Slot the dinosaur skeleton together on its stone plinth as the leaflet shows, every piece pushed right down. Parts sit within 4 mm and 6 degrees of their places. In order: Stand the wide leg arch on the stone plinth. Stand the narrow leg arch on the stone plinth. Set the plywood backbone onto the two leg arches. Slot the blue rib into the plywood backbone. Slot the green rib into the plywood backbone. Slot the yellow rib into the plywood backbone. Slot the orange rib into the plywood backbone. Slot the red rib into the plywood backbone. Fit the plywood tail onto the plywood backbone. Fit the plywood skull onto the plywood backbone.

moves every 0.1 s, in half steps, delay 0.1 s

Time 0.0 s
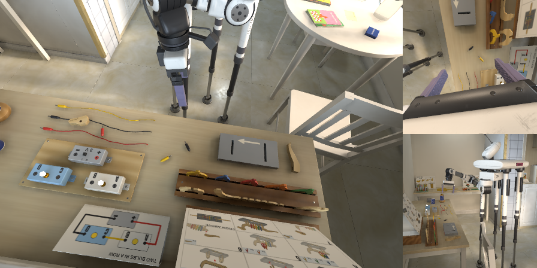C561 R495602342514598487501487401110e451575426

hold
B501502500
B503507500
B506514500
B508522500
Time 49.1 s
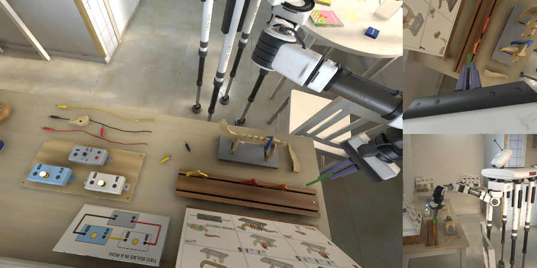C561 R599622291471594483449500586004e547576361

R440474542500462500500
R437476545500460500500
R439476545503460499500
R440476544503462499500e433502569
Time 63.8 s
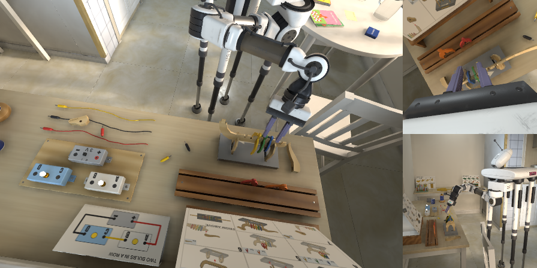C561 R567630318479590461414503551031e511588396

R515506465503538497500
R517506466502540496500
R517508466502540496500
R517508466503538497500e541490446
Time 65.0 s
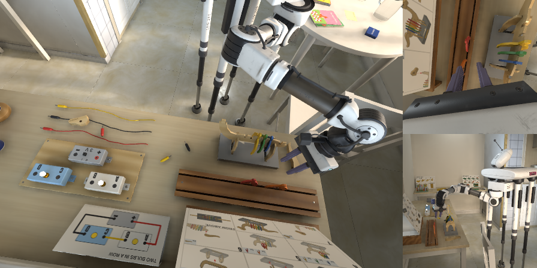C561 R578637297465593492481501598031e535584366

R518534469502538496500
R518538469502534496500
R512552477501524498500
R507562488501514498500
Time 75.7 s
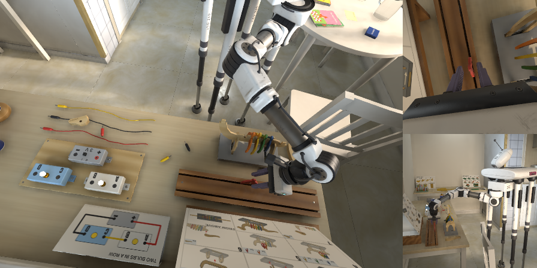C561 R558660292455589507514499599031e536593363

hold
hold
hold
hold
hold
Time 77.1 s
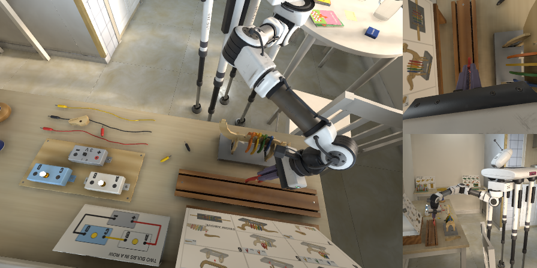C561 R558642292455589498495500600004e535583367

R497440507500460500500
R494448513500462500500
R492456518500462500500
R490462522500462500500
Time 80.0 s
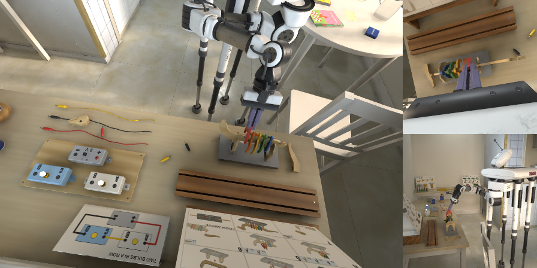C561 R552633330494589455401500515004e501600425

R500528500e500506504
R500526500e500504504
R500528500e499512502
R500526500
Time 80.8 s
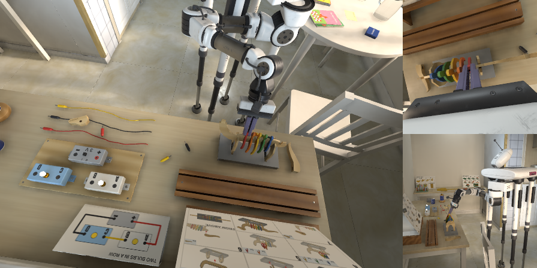C561 R552643330494589455401501515004e501604427

hold
hold
R500502500
R500502500500500500510
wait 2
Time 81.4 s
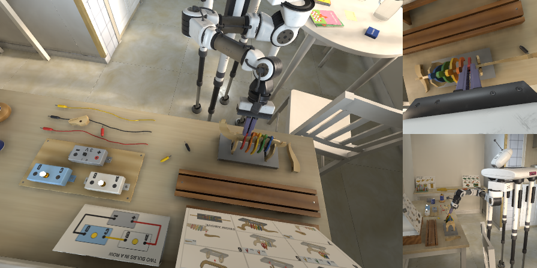C561 R552644330494589455401501515005e501605427

hold
R500496500
R500482500
R500462500
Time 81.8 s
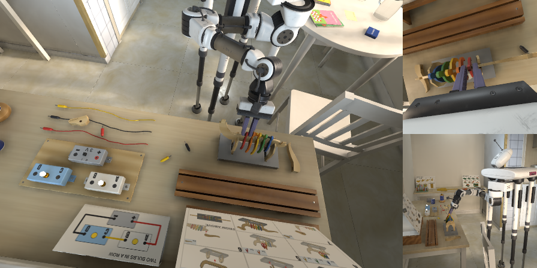C561 R552643330494589455401501515014e501604427

R500438500
R500422500e505454493
R500416500
R500420500
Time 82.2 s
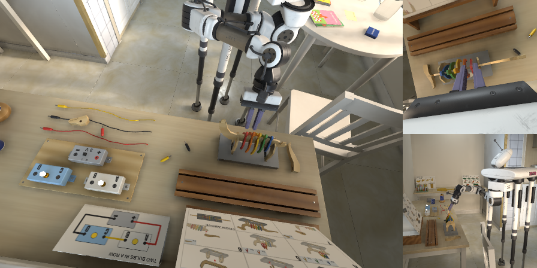C561 R552628330494589455401501515014e502596426

R501438498
R501460498
R500480500
hold
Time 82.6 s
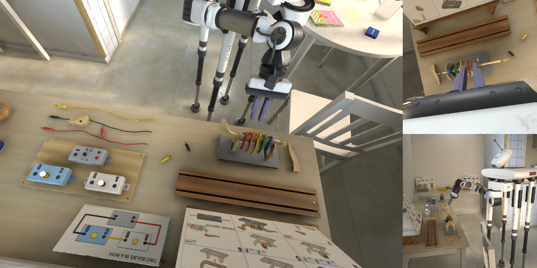C561 R552618330494589455401501515014e502592424

hold
hold
B497498500
B487492500
B473485500
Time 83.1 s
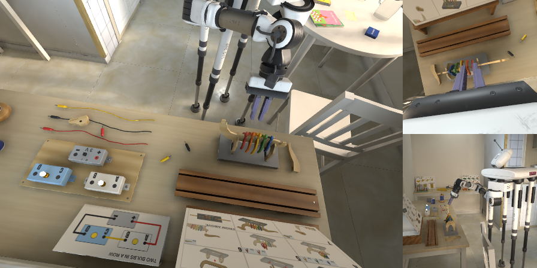C561 R550618331493589455401500515014e501592426

B461478500
B453474500
B450472500
B451473499
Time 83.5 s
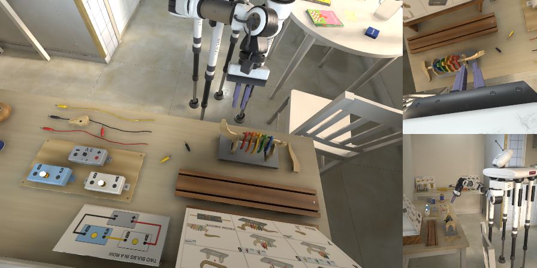C561 R533618345494589455401500515014e484592439

B457476499
B467482500
B481490500
hold
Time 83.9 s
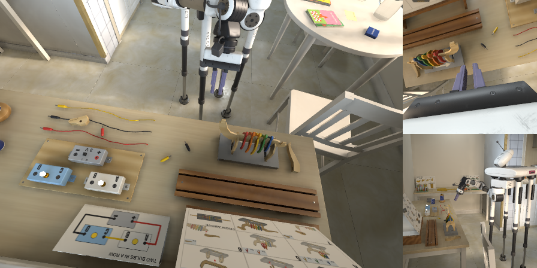C561 R520618356494589455401501515014e471592450

hold
hold
hold
hold
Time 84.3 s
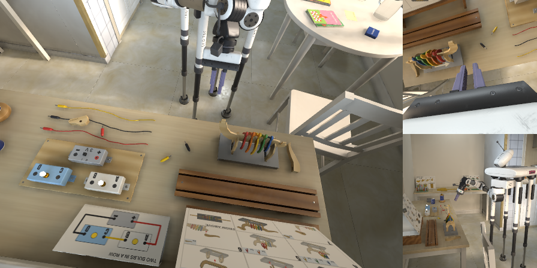C561 R520618355494589455401501515014e471592449

hold
R524506495504498500537
R552510490510496502500
R581516485516494503500e522464420
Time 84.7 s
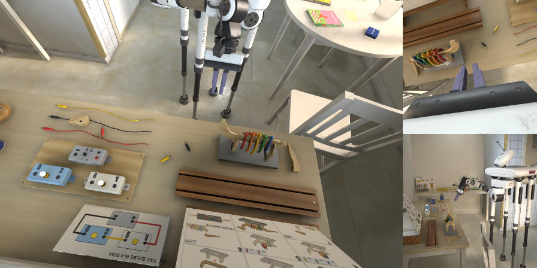C561 R525619354494590458401500514014e472590444

R597520483520492504500e531458402
R606522481521490502500e543462390
R610522482521490502500e553468388
R610522482521492502500e561476389
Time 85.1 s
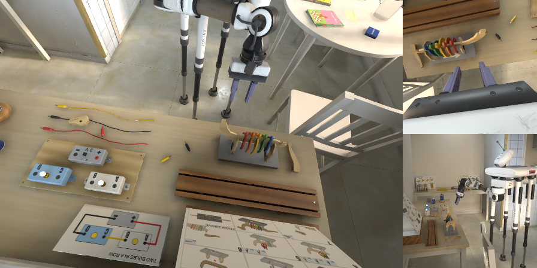C561 R547624350494596472400496507051e481582422

R611522481522490501500e569482392
R611522481522490501500e576490396
R611522481522490501500e582496401
R609524480522490501500e586502409
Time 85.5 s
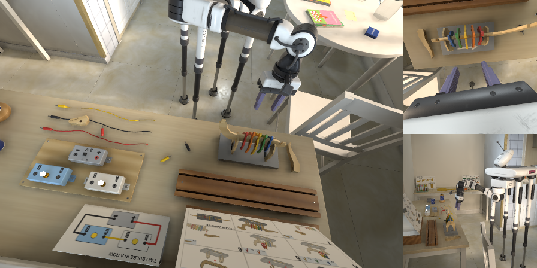C561 R570628346494599487400494499051e497580400

R607526479520490500500e589510415
R603532473520490500500e593520421
R598540466520490498500e595530428
R590548458519492497500e595536437
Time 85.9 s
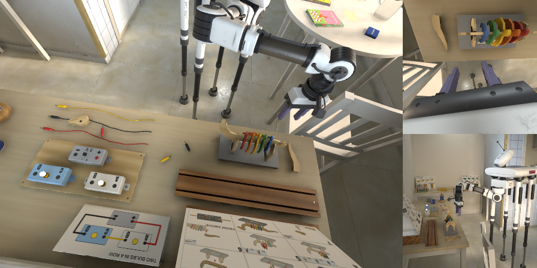C561 R592635340494600503401495491051e517583382

R582556451516492498500e594540445
R571564446516494498500e592546453
R563570440513494499500e591550461
R553574438512494498500e591556467
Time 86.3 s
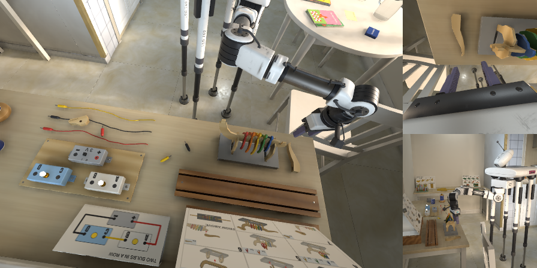C561 R606646331495599514401497486051e532590374

R545578441510494498500e587554475
R523584458508496497500e559550484
R500586474505496498500e524548495
R483572488e496540498
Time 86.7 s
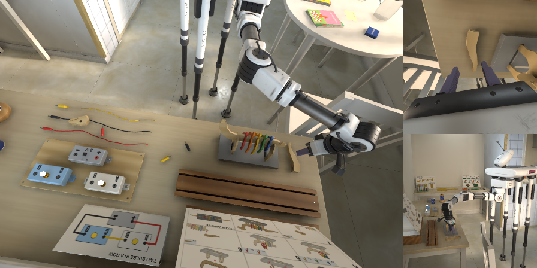C561 R614665320495597523402499482051e551604368

R482552496e484528502
R487526499e484512502
Re492504503
hold
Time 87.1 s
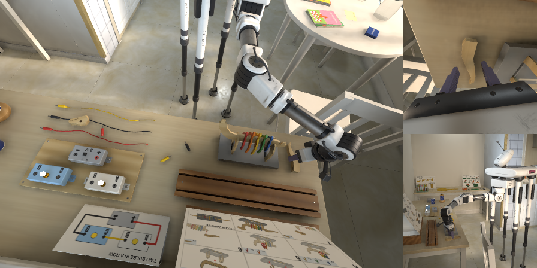C561 R612672320496597522402500482051e549607368

hold
R500500500
hold
hold
R502500501
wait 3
R499514502
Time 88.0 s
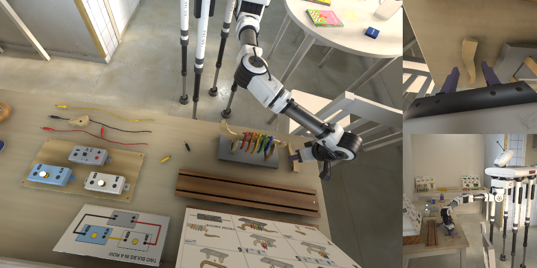C561 R612672320496597522402500482051e549607368

R500526504
R500530504
R500524504503500499500
R499514502
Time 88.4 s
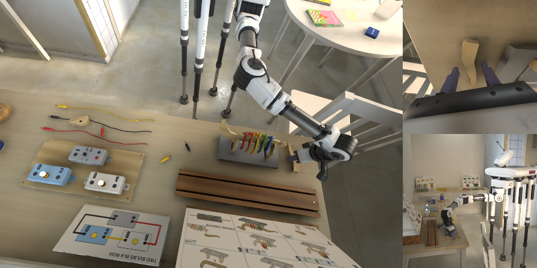C561 R612677321496597522402500482051e549611368

hold
hold
R500500500500500500460
R500500500500500500460
R500500500500500500460
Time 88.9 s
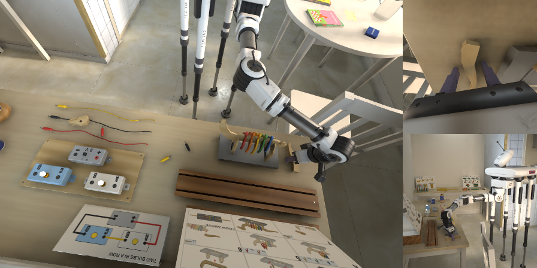C561 R612678321496597523402500482051e549611368

hold
R500500500500500500461
hold
R502496501498500499500
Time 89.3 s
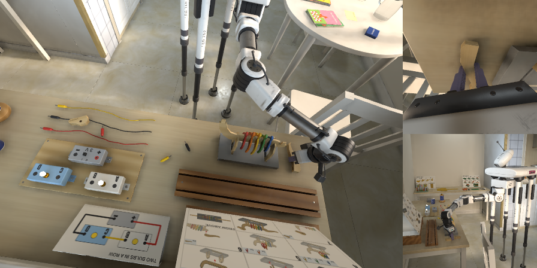C561 R612678321496597523402500482021e549611368

R510478498494504499500
R518456493488508502500e498466499
R525442493480514502500e496452500
R527440494471520501500
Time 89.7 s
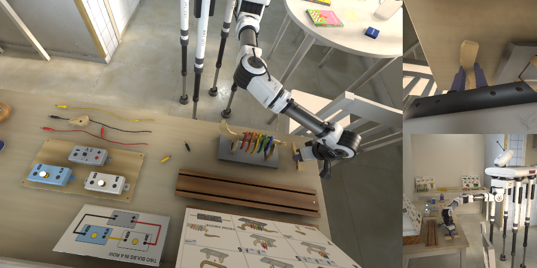C561 R615670320496599515401498487020e548605368

R519450497468524499500
R514458497469524497500
R513468501469522495500
R510472502469522495500
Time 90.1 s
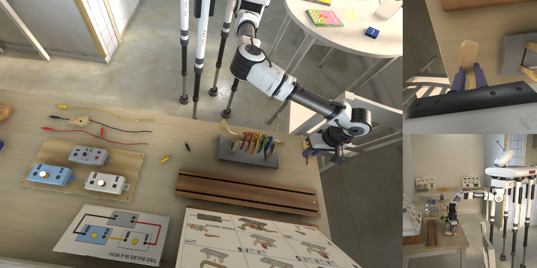C561 R619661320498600492400499505020e542598370

R508472501469522495500e476464511
R507472503470522494500
R506474502469522491500
R504474502470522489500
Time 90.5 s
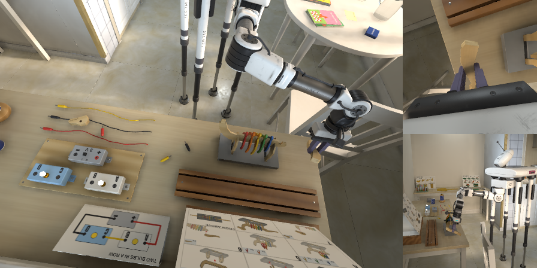C561 R620656320499596472402505519020e539592372

R501476503470522489500
R501476503468522488500
R499478502469520486500e485480509
R495478502470520485500
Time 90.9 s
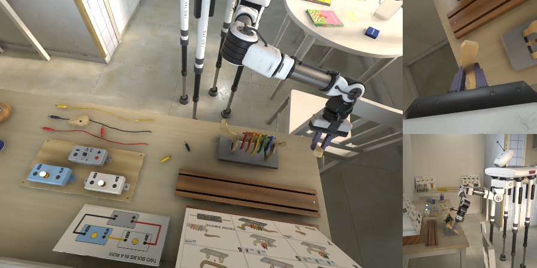C561 R620651321501586448408521533020e534587374

R493478501470518485500
R488482502470518485500
R487482501470518483500
R484484502469516480500
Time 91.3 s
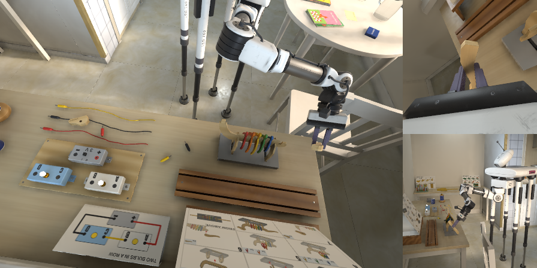C561 R618647321502573432415537538020e531586375

R482484501469516480500
R480486500469514480500
R478486499470512478500e480514506
R476488500470512478500
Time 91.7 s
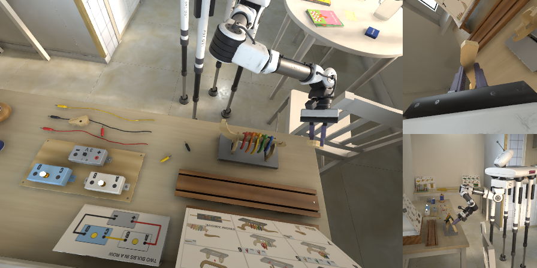C561 R614643321504556417427558536020e526589376

R475488502471510476500
R473488501469510476500
R471490502469508476500
R468494504471508476500
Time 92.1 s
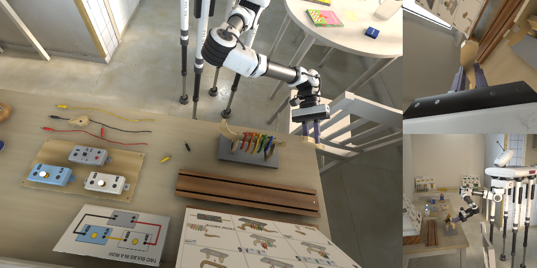C561 R609641321505535407441577526020e520594378

R463498504471506476500
R462500503471504476500e472532514
R465504505478502481500
R474506504484502487500
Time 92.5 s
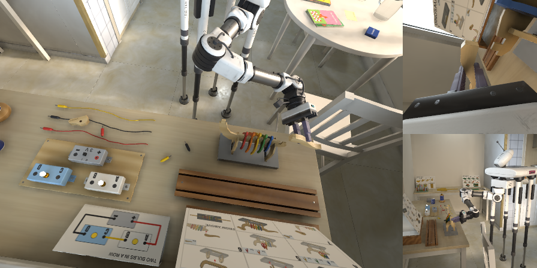C561 R601640322506515401457590511020e514602381

R484504502
R496502500496500498500
hold
R500500500
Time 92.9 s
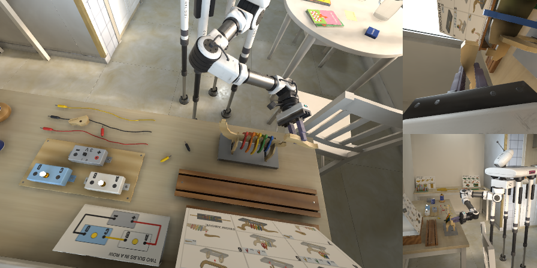C561 R599641322506509401461592506020e511604382

hold
hold
hold
R500498500
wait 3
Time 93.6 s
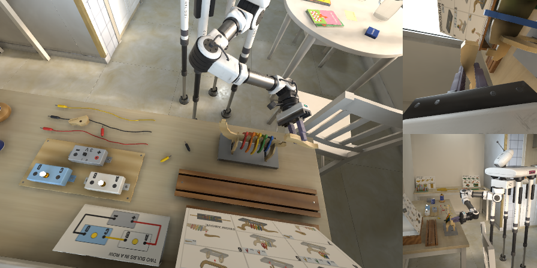C561 R599641322506509401461592506020e511604382

R498512499501500498500
R497522497503498497500
R497524497
R498518499
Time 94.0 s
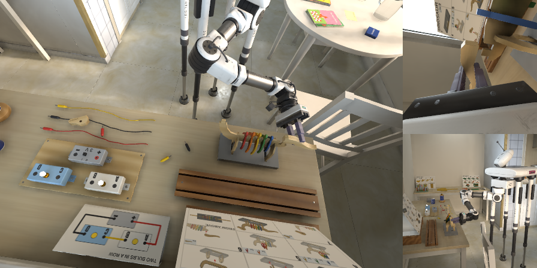C561 R598644322507510401462592507020e510606383

R498514499
R498512499
hold
hold
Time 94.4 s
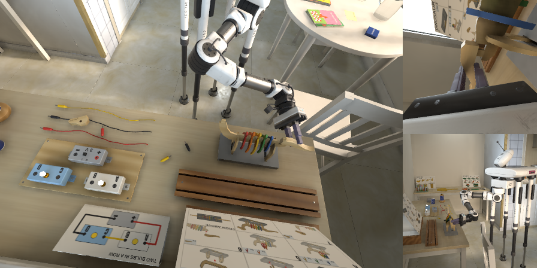C561 R598646322507510401462592507020e510608383

hold
R502506501
R500512500
R500516500
R500514500
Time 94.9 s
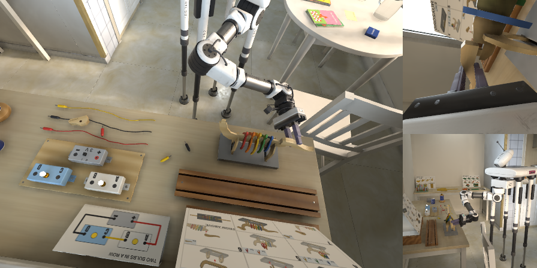C561 R598648322507510401462592507020e510609382

R500510500
hold
hold
hold
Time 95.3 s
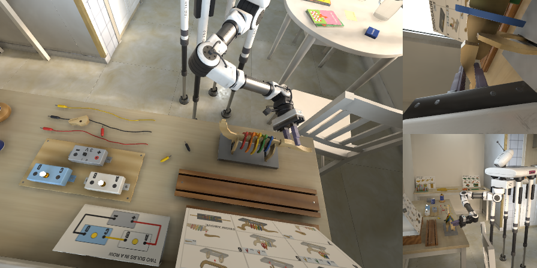C561 R598650322507510401462592507020e511610382

R500500500500500500515
hold
hold
hold
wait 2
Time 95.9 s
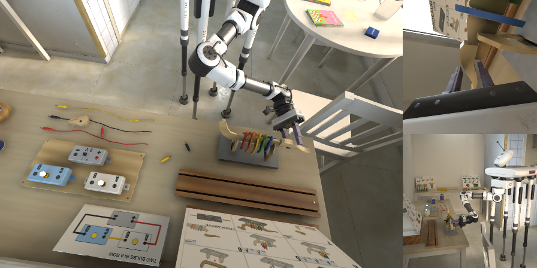C561 R598650322507510401462592507035e511610382

R501500503
R500498520
R498496540e499500502
R496494564e497500503
R495492576e497504503
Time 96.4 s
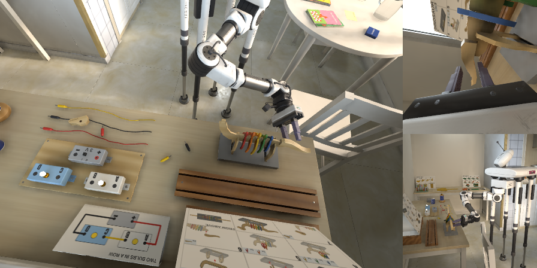C561 R598649330507510401462592507035e510610383

R496494568e500504500
R497498547
R499498522
R499500506
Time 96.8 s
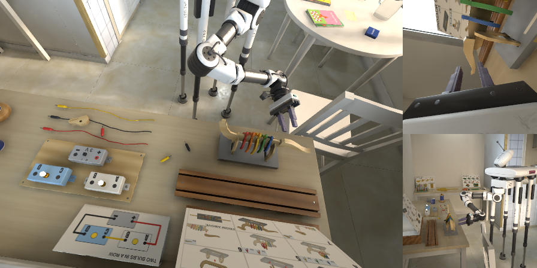C561 R597648340507510401462592507035e510611383

hold
R500500500
hold
B499498500
B496494500
B492488500
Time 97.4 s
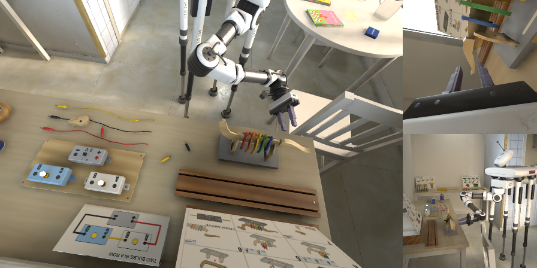C561 R597648340507510401462592507035e510611383

B488483500
B485478500
B482474500
B479470500
